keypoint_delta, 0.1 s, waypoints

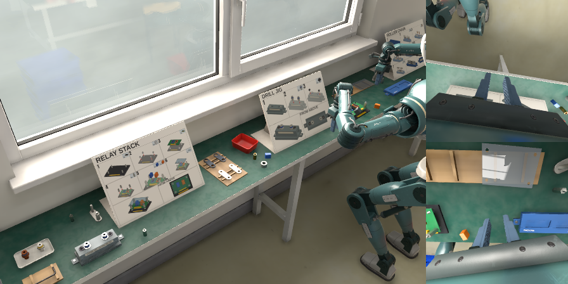R 972 1138 2050, -1 100 0, 63 0 77, 28. L 584 1098 1529, 0 100 -1, -83 0 -56, 28. Base. Camera 1229, 0 61 79, 100 0 0

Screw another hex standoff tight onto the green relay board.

R532499546517500493484500511 L501500500499500502500500501 B500500500
